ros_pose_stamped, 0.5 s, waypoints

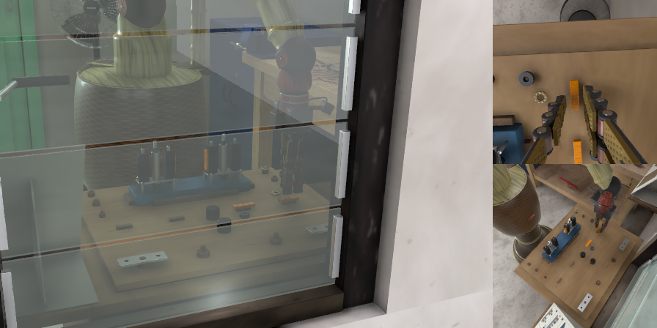R 619 137 66, -1 0 -100, 100 -7 0, 24. Base. Camera 1772 -566 596, -83 43 -34, 45 89 2
pose: {position: {x: 0.6187, y: 0.1368, z: 0.0663}, orientation: {x: -0.731, y: -0.683, z: 0.003, w: 0.000}}
gripper: {position: 0.0242}
base: {forward: 0.0000, left: 0.0000, turn_left: 0.000}

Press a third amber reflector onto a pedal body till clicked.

pose: {position: {x: 0.6195, y: 0.1379, z: 0.0443}, orientation: {x: -0.730, y: -0.683, z: 0.002, w: 0.001}}
base: {forward: 0.0000, left: -0.0001, turn_left: 0.000}
